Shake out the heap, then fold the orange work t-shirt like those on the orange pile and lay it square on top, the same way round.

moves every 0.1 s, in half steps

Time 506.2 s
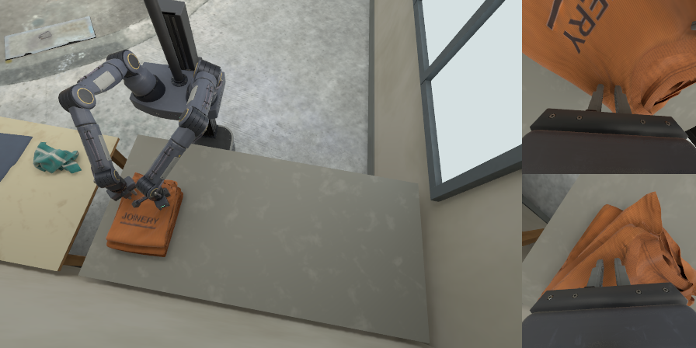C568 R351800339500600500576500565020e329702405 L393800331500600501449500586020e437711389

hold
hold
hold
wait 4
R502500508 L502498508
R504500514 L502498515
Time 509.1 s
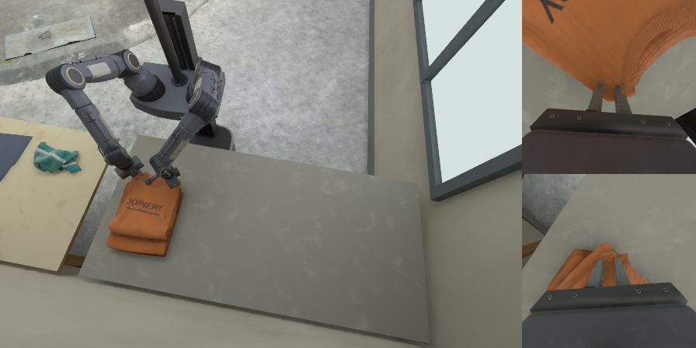C568 R353802367500600500576500565020e326686414 L401801358500600500449500586020e450695396

R497500528 L512500526
R496500530 L513500529
R498500531 L513498529
R497498533 L516498528
R496496530 L514498527
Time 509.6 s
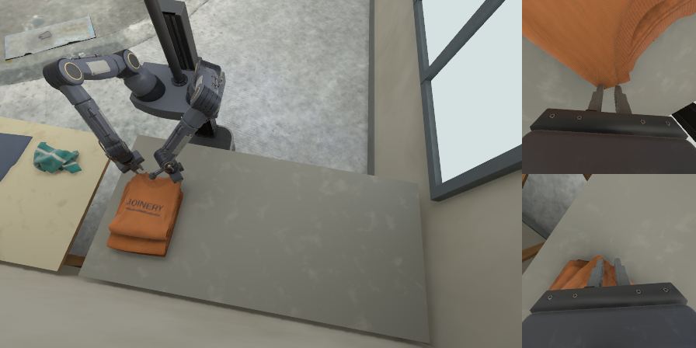C568 R352802374500600500576500565020e325683417 L404802364500600500449500586020e452691398

R497496528 L512496526
R498494522 L508494521
R499492518 L507494516
R499490513 L505488512
R499486513 L505484512
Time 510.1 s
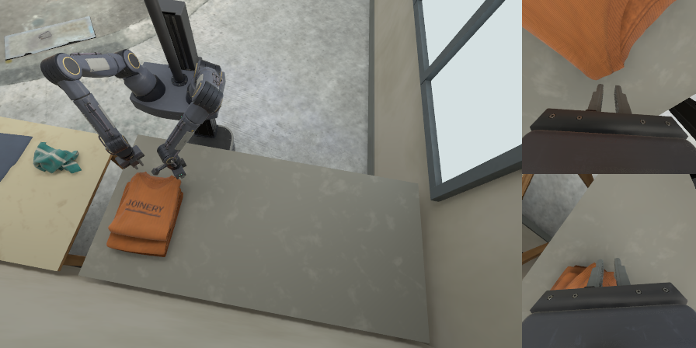C568 R352800379500600500576500565020e325680419 L406800369500600500449500586020e454688401

R499478513 L504478514
R499474513 L505476512
R498470511 L504470509
R499468509 L502468508
R500466507 L502464508
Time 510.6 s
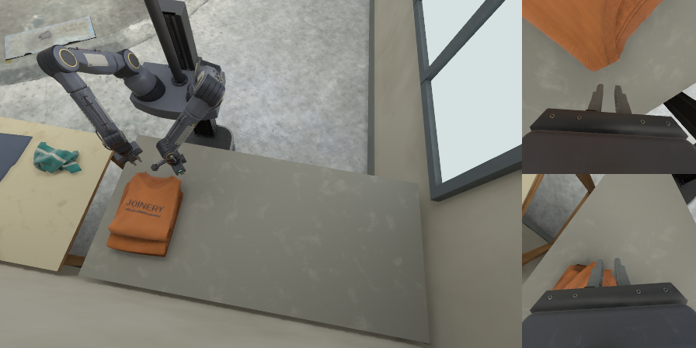C568 R351794382500600500576500565020e324675424 L407794371500600500449500586020e456683404

R501464505 L501464505
R500468504 L500468504
R501476503 L501476503
R499488502 L501488503
hold
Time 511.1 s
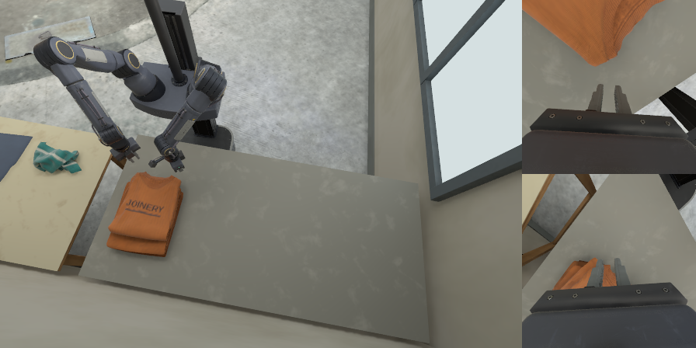C568 R351787383500600500576500565020e323672428 L407787372500600500449500586020e457680408

hold
hold
R502488497495496501480 L497488498495506501480
R503478490489490503500 L492478493490512501500
R504466481485482505500 L490466485484518500500
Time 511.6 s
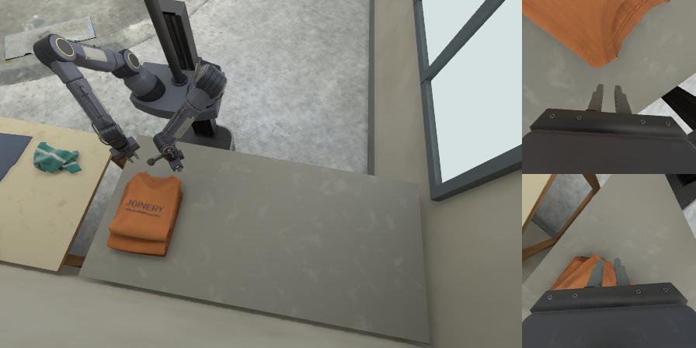C568 R352785381499600496573504569020e323670430 L406785371500600496454504588020e457678409

R505460473483478509500 L487462478482522499500
R504458463482476508500 L483458469479524499500
R502462457480476507500 L482460464479526499500
R500468453480476507500 L484468460478526498500
R501474452480476509500 L483474458479524499500e502500501
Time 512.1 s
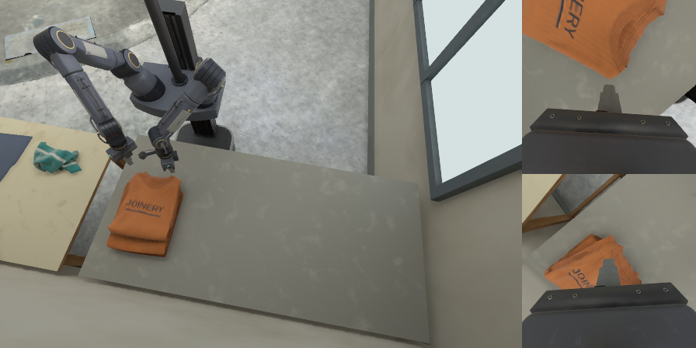C568 R352775370495598478556521580000e324667434 L402775362498598478474521594000e457674412

R498480448480476509500 L483480455479524499500e500504496
R497488447482476508500 L484488453479522499500e496508491
R494492440482478508500 L482492448479520497500
R494494436482482510500 L481494442480516495500
R493496429482482510500 L480496435480516495500
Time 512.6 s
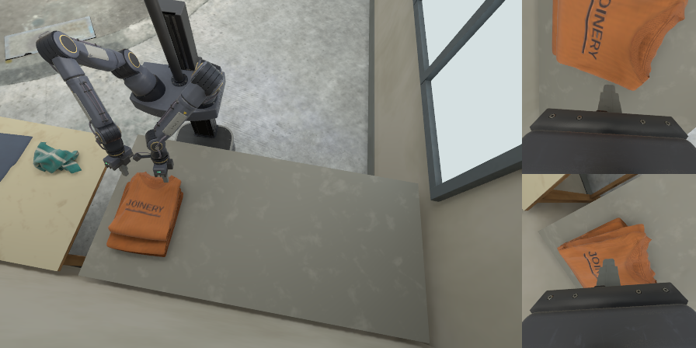C568 R351773355493592462537538585000e326668431 L398773347495592462492538592000e454676410

R492496423482482510500 L483496427481516493500
R491496418483482509500 L483496423481516493500
R489494412484482511500 L480494416481514493500
R489494405484482511500e499542458 L481496410480514495500
R490496403482484510500e498548457 L481496407480516495500
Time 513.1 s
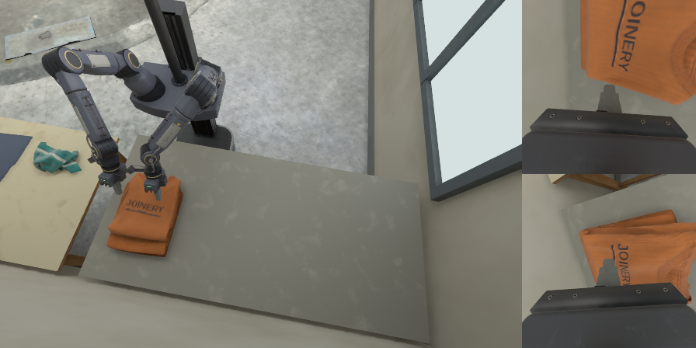C568 R349772331492585448519552583000e328676422 L393772325494585448507552585000e448683403

R491496420486488508500e498542464 L484496425484512495500
R494496443490490506500e499530474 L488494446489508496500
R496496472 L495494474494504499500
R498498492497498501500
hold
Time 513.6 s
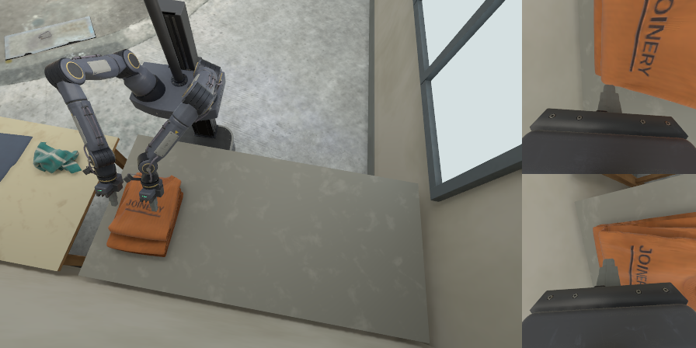C568 R348772321493582443513558581000e327682416 L391772315493582443512557581000e445688399

hold
R501508491496500500500 L500510488497500501500
R501522475493500500500 L499522474495500501500
R500538461490500501500 L498538460490500501500
R500546453490500501500 L498546452487500502500
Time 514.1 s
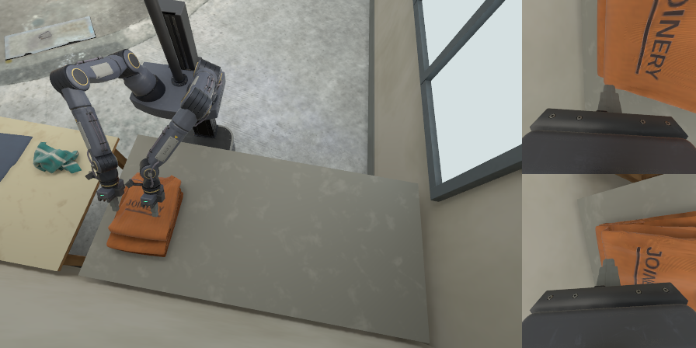C568 R348777315492579439512562578000e330686413 L391777309492579439512561578000e443692397

R497554454487498502500 L497554454487500502500
R497556459487500502500 L497556459487500502500e478556475
R497558466490500501500 L497558466490500501500
R498558471493500500500 L498560471493500500500
R498548480 L498548480
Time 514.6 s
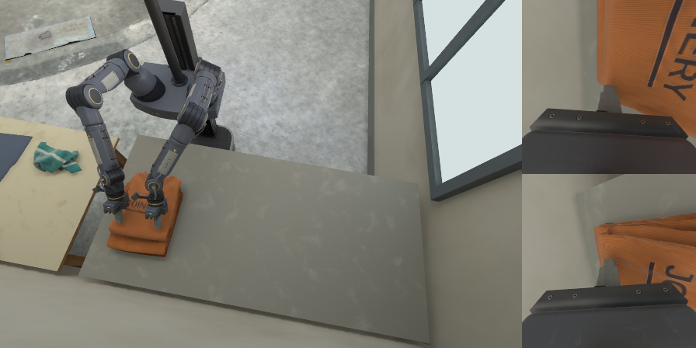C568 R347793304492574433512568573000e337700405 L390793299492574433512567573000e437706391

R500536488497500501500 L497536489497500501500
R498516496497500501500 L499518497
hold
R501498503
hold
hold
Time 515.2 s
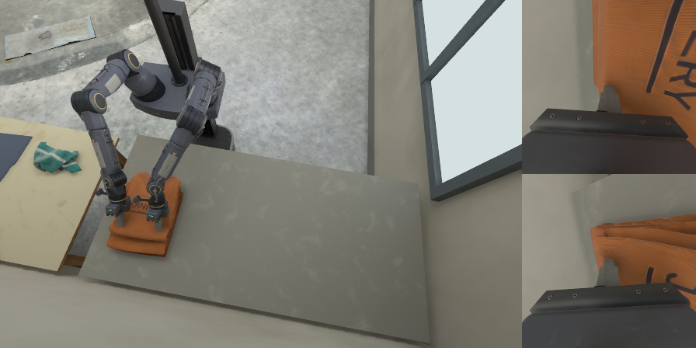C568 R347796303492573432511568572000e339704403 L390797298491573432511568572000e435710389

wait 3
R499502502 L501502503
R499504502 L501504503
R500506504 L502506501
R500506504 L500504500
R501506503 L501504503
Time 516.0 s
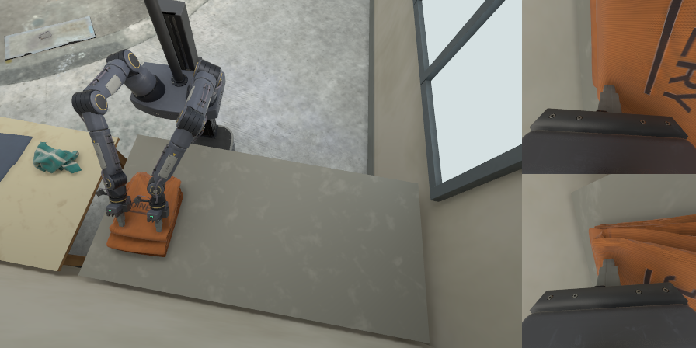C568 R347798303492573432511568572000e339705403 L390798297491573432511568572000e435711389

R501506503 L501504503
R499504502 L501504503
R501504503 L501506503
R501504503 L501506503
R500506504 L501506503
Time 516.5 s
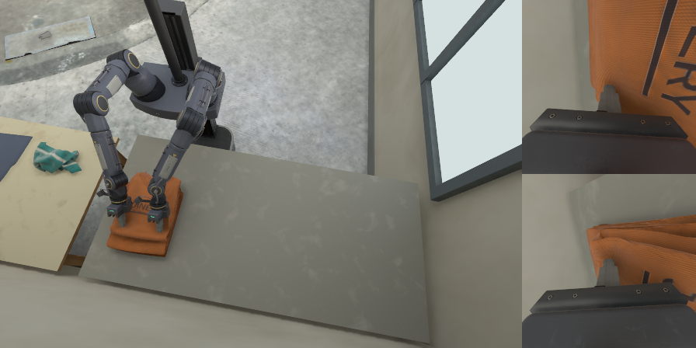C568 R347800303492573432511568572000e340706402 L390800298491573432512568572000e434712389

R498506503 L501504503
R500506504 L501504503
R501504503 L501506503
R501506503 L501506503
R498506503 L501506503
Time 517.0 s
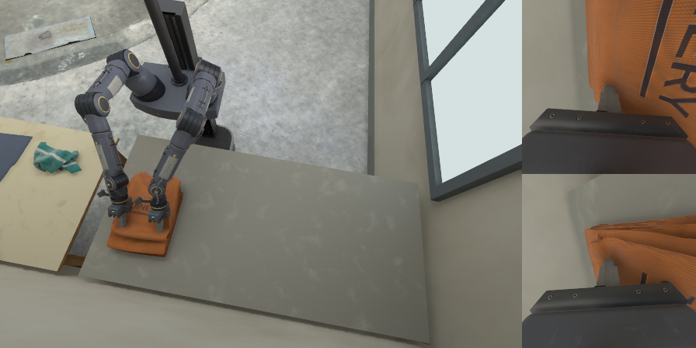C568 R347801303492573432511569572000e341707402 L390801298491573432511568572000e434713389

R501498503 L501498503
R501496503
hold
hold
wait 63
R499500502 L500500500
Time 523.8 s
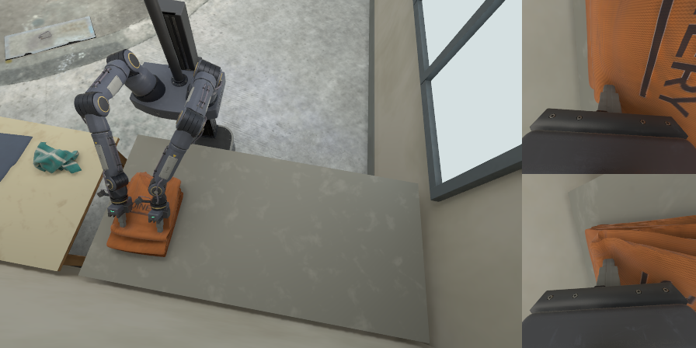C568 R347801303492573432511568572000e341707402 L390801298491573432511568572000e434712389

R498500499 L499500497
R498500496 L499500495
R497500493 L497500493
R496500491 L498500492
R496500491 L496500491
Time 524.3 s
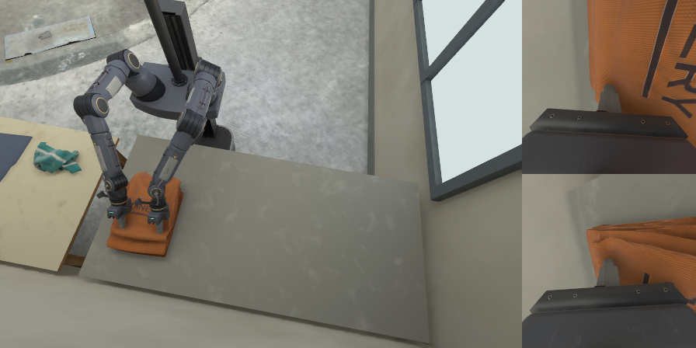C568 R346801301492573432511568572000e339709401 L390801296492573432512568572000e434714388

R498500492 L496500491
R498498492 L498498492
R498500492 L500498493
hold
L498500499
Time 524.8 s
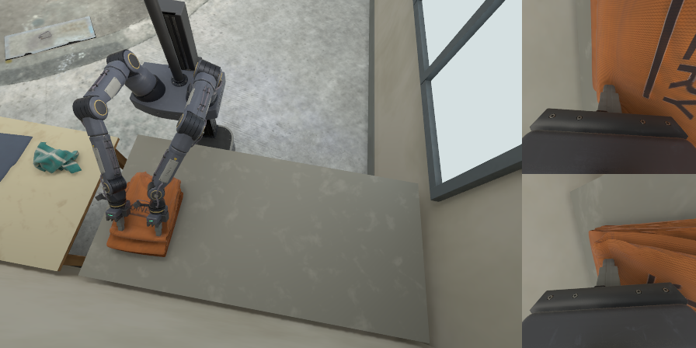C568 R346801299492573432511568572000e337712401 L389801293491573433511568572000e434717388

hold
hold
hold
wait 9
R501476503 L501478505
R501458505 L502458508
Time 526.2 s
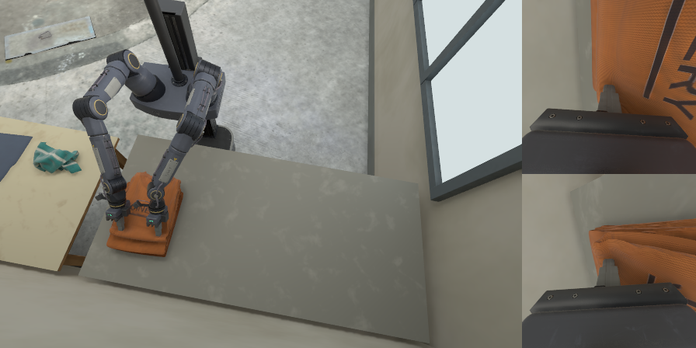C568 R346800299492573432511568572000e336710401 L389800293492573433512568572000e434716388

R501464505500500500500 L500464507e519490500
L500484504e529518494
R499498502 Le534536490
Le531538491
Le530538492
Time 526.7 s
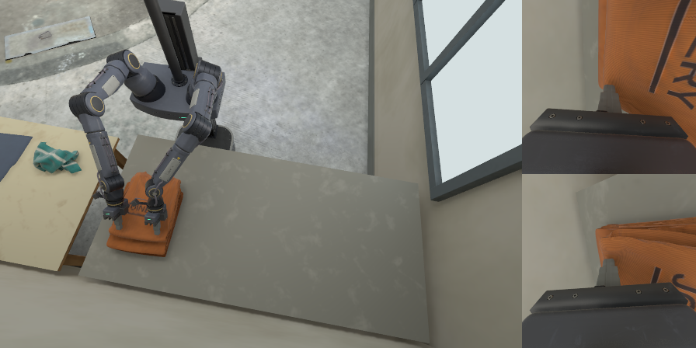C568 R346795299492573432511568572000e335708402 L389795294491573433512568572000e441718387

Le527542493
Le525544494
R500490507500500500540 L500490507498500499540e523530497
R502468515500500500540 L502468515497498501540e524498503
R503454530499500502540 L505454531497500501540e529474506
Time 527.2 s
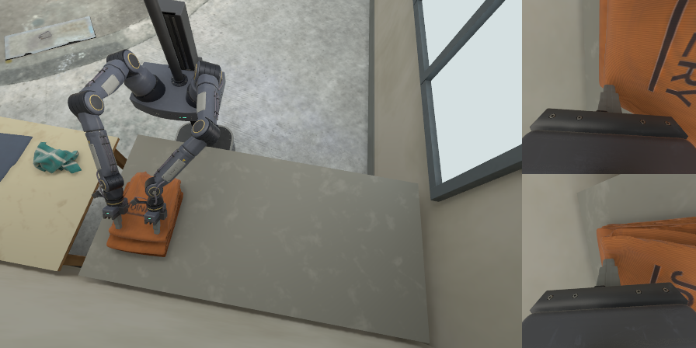C568 R346793300492573432511568572000e335705403 L389793295492573432511568572000e448724387

R504454549497502501540 L510454546497500501540e537454512
R505464566496502502540 L514464562497502501540e543454514
R505472577496500502540 L519472574496502502540
R505482582499500502540 L521478575498502503540
R503490574500502500528e633472542 L519484562499500502533
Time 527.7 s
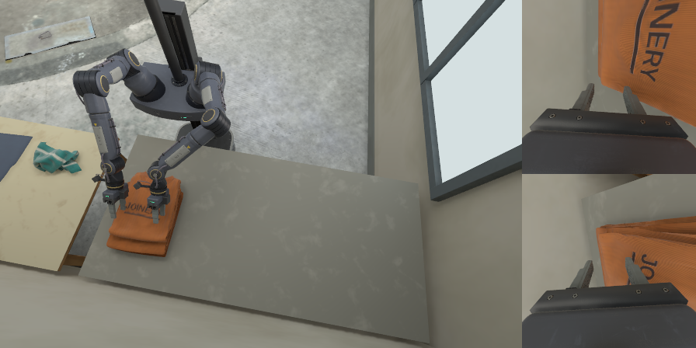C568 R347784316491571431510570571066e351687413 L393784310490571430511571570061e460712391

R500492558e644504539 L511490548
R499490546 L509494540
R497490545499502502500 L509492540498502499500
R500492556 L512492551
R503492576496502502500 L518492571497500501500e534482518
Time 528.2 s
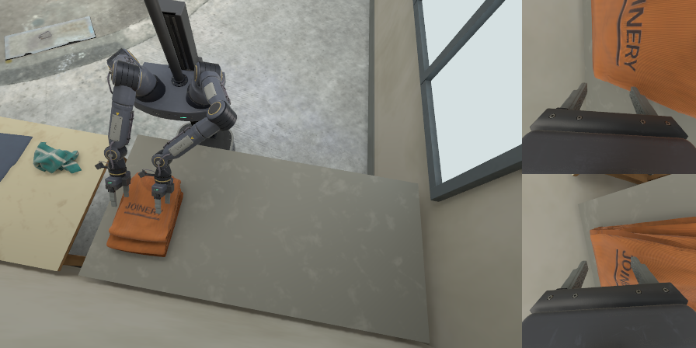C568 R348782329490571430511570570080e379688423 L396782322489570429512571569079e466706394

R505492594 L521494587496500502500e540484519
R506496596496500502500 L522498592e537486520
R507500595496500502500 L519500590497500501500e529488517
R507506597495500501500 L517506594496500500500e527494514
R508508596 L518508595496500500500
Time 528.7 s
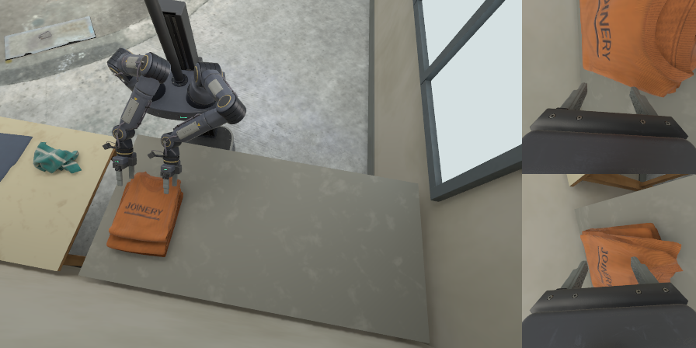C568 R349782353488568428511573567080e401694439 L402782345488567427511574567079e474702399

R508512596496500500500 L517514596496500500500
R508516588496500500500e556546554 L516516586496500500500
R509522582495500501500e553554552 L513520580495500501500
R507528567e543556542 L512528565
R505542554e535564528 L508544553
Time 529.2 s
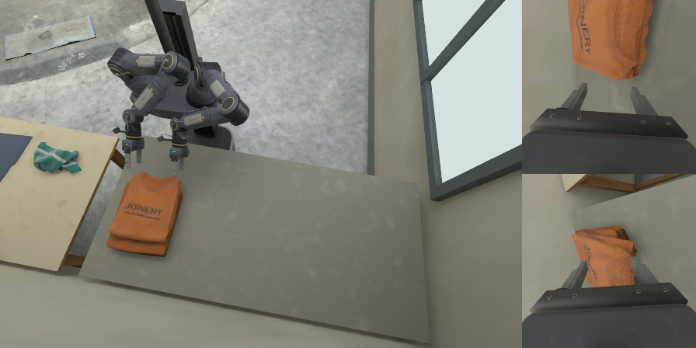C568 R352786375488565425510576564080e415706453 L406787366487564424510577563079e477706399

R504552537500500500500e525562513 L504552537498500499500
R501552522e512546495 L499540521
R499540513e503526488 L499520509
Re499508490
R500504504
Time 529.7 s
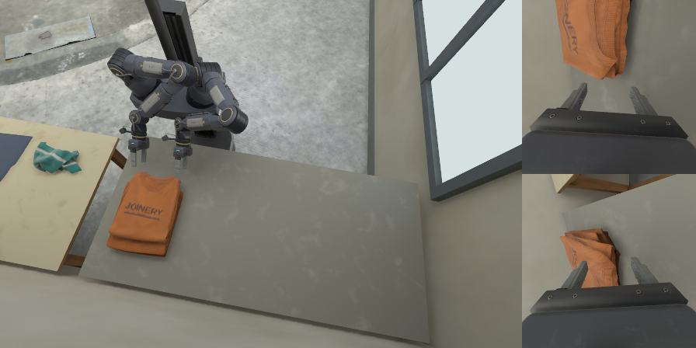C568 R352797380488564425510576564080e418716453 L407795371488564424510577563079e476715395

hold
hold
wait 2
R497498501 L496496502
hold
L496498502
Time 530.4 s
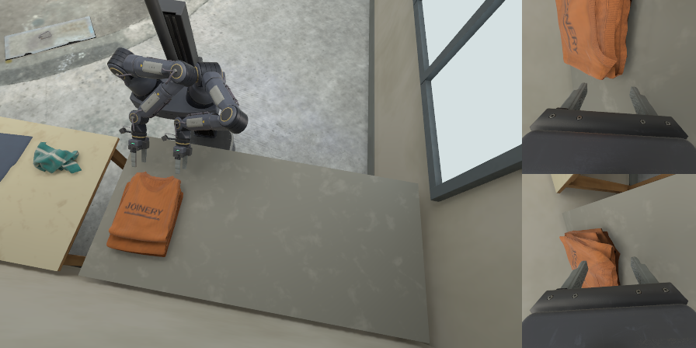C568 R352797380488565425510576564080e418716453 L406795371488564424510577563079e475715395

R499500502
hold
R499498502500500500460 L497498501500500500460
R498492499502496504460 L497492498503504495460
R499482495508490507460 L497484493506510490460
R498474487514484511500 L497474489511518486500
R499468483520478514500 L495470485514522480500
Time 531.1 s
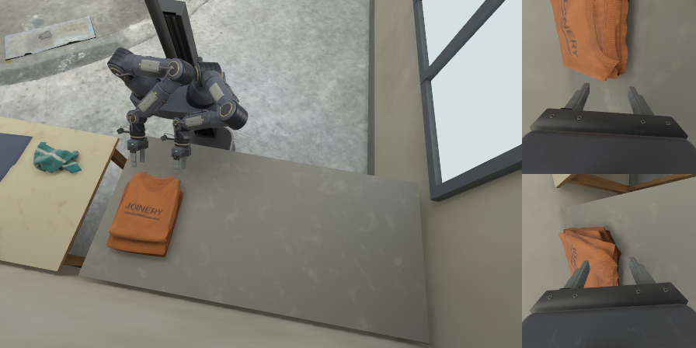C568 R352794379489568428503573568066e416710451 L406792370487568428519573565064e476708398

R499466483521476515464 L495470485515524479466
R498466485521476515500 L493470484515524479500
R498470485521476515500 L495474485515524479500
R498472485521476515500 L493474484516526477500
R496476484521476515500 L493478484516526477500
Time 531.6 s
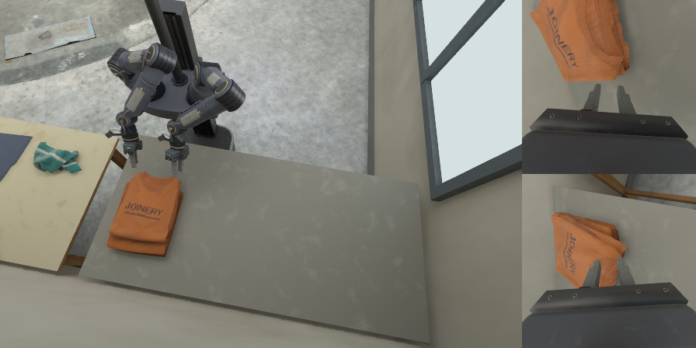C568 R352786374494580440477557579030e402688446 L405786365487580441547558567030e472689406

R498480485521476515500e444444485 L493482484515524479500e484468516
R496484484521474515500 L494486487515524479500
R498488485520474514500 L494490487515524479500
R498492485520474514500 L495492485515526479500
R498496485520474514500 L495496485517526480500
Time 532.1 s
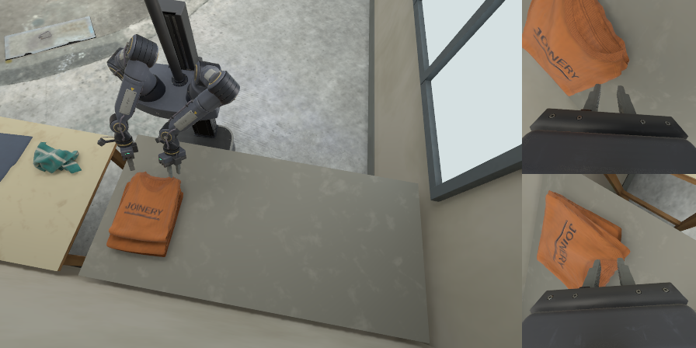C568 R352782369495589454453538580030e392679443 L403782360491589455570538561030e468684408

R499500486519472511500 L494500487515528486500
R499502486517470507500 L491502488513530489500
R499502486516468505500 L492502486512530491500
R499504486516468505500 L491504488512530491500
R502506485516468505500 L489506487512530491500
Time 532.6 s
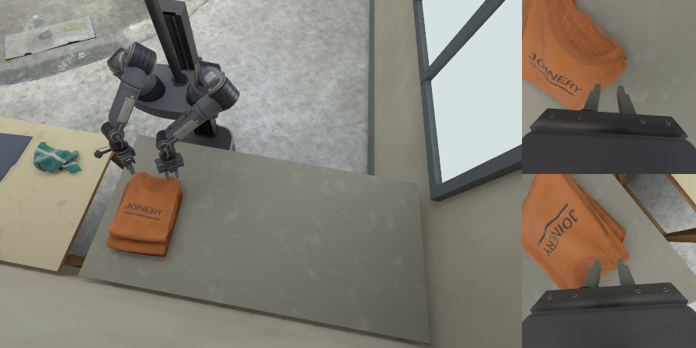C568 R352783364498595467430522568030e390682436 L402783356491595469587523544030e468688404

R503506483516468505500 L489508487513530489500
R503508483514468504500 L489508487513530489500
R503510483514468504500 L489510487512532491500
R504512486516468505500 L489512487512530491500
R505514484516468505500 L489514487514530492500
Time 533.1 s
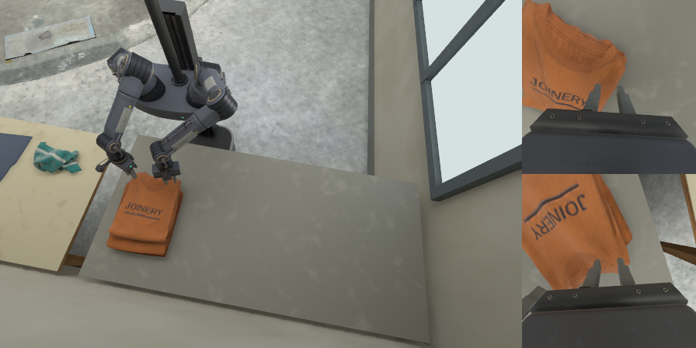C568 R353786360501598481413510548030e386687428 L399786352493598483597511521030e465696398

R505516484516468505500 L488516486514530492500
R505518484515468502500 L489518487512530491500e478544475
R504522486515468502500 L489522487512530491500
R502524485514470504500 L488524488512528491500
R503522488511474504500 L490520489510524492500
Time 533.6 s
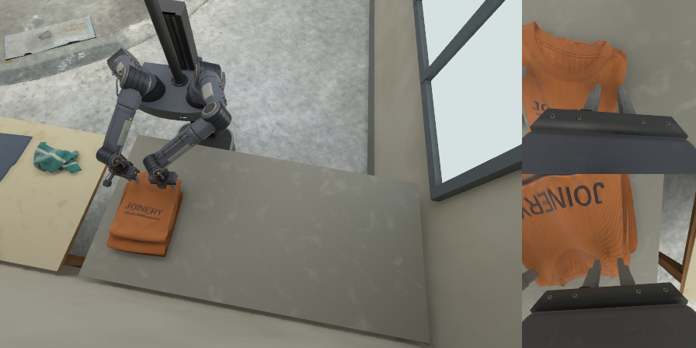C568 R354791355501600496402502522030e383694420 L396791348498600497600502495030e459707392

R502516492508482502500 L494514494506518494500
R501508498504490500500 L497506498504508498500
hold
L499498502500500500500
hold
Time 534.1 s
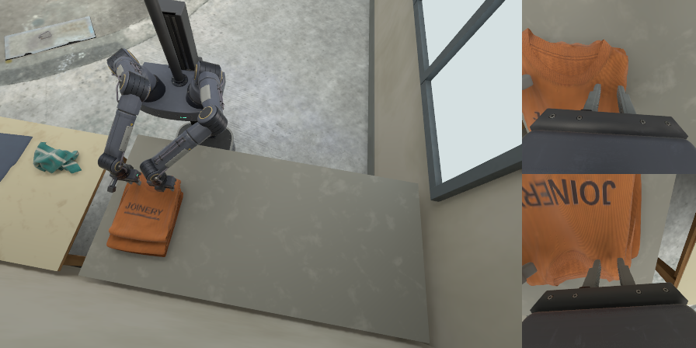C568 R355794354500600500401500513030e382697418 L395793347500600501599500487030e456710391

L501500503
R499504502 L502504501
R497510501 L502510501
R496518502 L500518500498500499500
R493522503 L502522501
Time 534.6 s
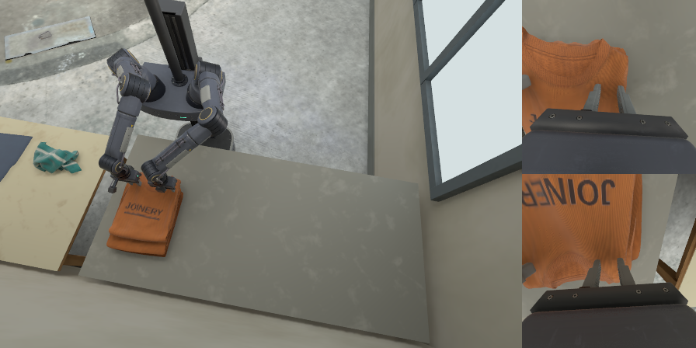C568 R354796354500600500401500513030e381699417 L396796347500600500599500487030e456711390

R493526503 L502526501
R493526503 L503526502
R496520502 L501520503
R498514503 L501512503
R499508502 L501506503
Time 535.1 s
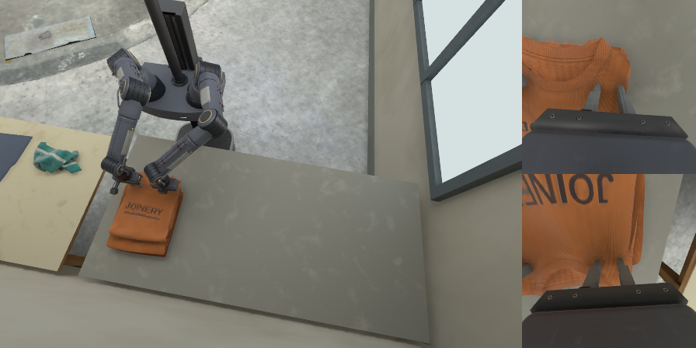C568 R353802354500600500401500513030e381701415 L397802347500600500599500487030e456714389

hold
hold
L499500502
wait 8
L500502500
hold
L501500503
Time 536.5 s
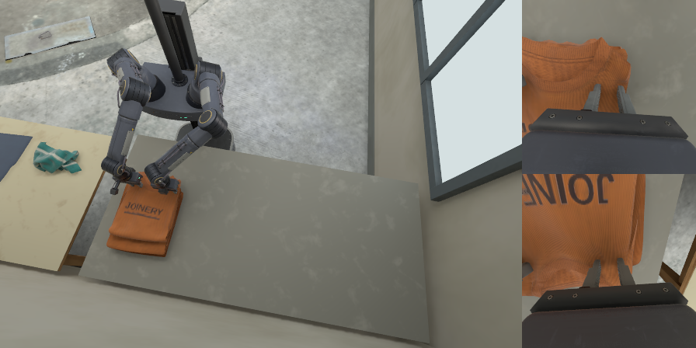C568 R353802354500600500401500513030e381702415 L397802347500600500599500487030e455714389

R498502503499500502493 L501500503498500499493
hold
R499500502 L499502502
hold
R499502502500500500495 L499500502500500500496
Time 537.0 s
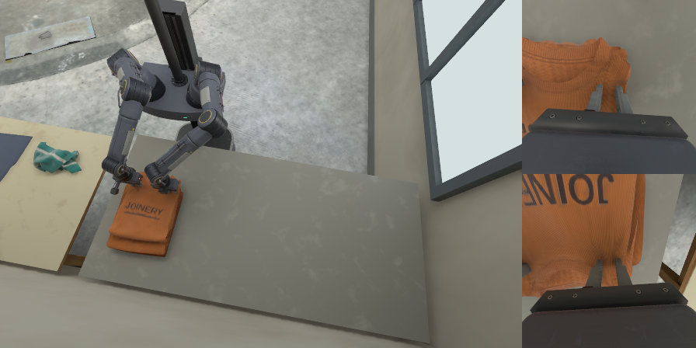C568 R353802354500600499401500513019e381702415 L397802347501600499599499487019e455714389

L499500502
R498500503500500500495 L499502502500500500494
hold
R499502502
R499502502
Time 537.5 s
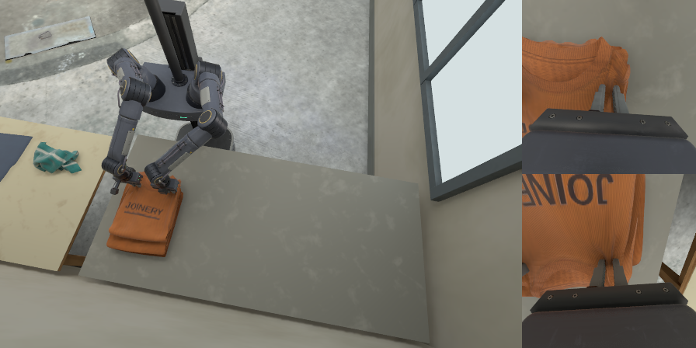C568 R353802354500600499401500513014e381702415 L396803347500600499599500487014e455714389

R499500502500500500493 L501500503500500500493
R499500502500500500493 L501502503500500500493
L502502501500500500495
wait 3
R498502503
hold
hold
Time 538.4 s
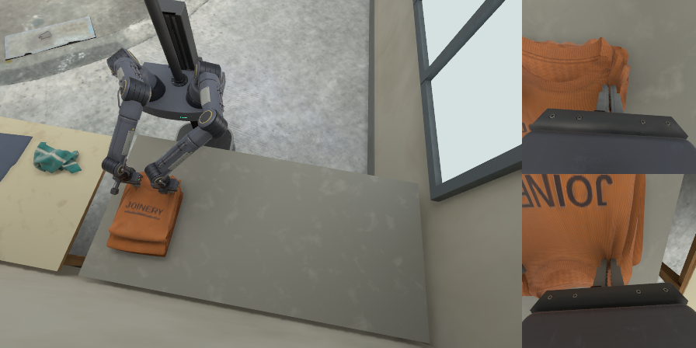C568 R353802354500600499401500513006e381702415 L396803347500600500599500487002e456714389

hold
hold
hold
hold
hold
hold
hold
hold
hold
hold
hold
hold
hold
hold
hold
L501502503
hold
hold
L502502501
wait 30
R499496502 L501494503
R498488503502500501500 L501486503
R498482503 L502480504
R499478506 L501476505
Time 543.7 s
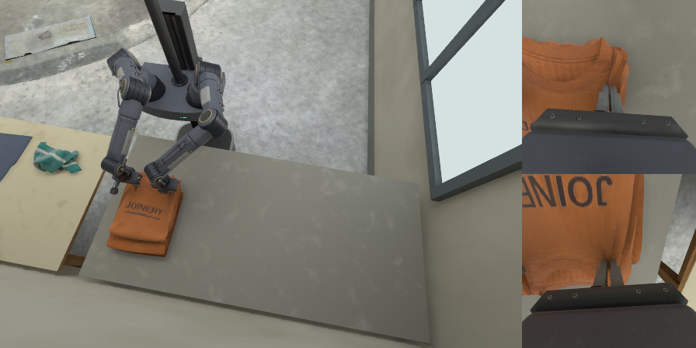C568 R353800354500600500401500513005e381701416 L397801347500600500599500487002e456713390

R498478508 L500474507
R499478509 L499476509
R498480511 L500480512
R501484514 L501484514
R500486519 L503486518
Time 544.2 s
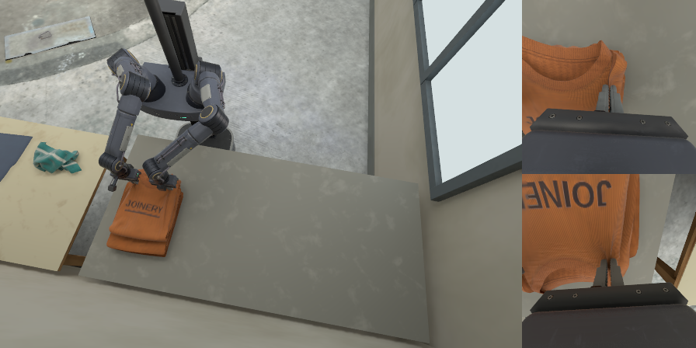C568 R354796356500600500401500513005e382697418 L397795349500600499599500487002e457709391

R503488523 L505488524
R501490522 L504490521
R501494517 L501494517
L501498510
R500498504
